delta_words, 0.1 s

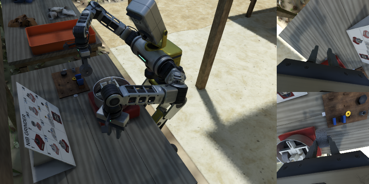R -284 753 1041, 0 100 0, -45 0 89, 36. L -73 709 525, 0 100 0, -92 0 40, 30. Base. Camera 990, 2 68 74, 100 -3 0

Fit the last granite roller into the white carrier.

R right 43 up 15 near 22 tipaway 0 close 11 L right 0 B500500500
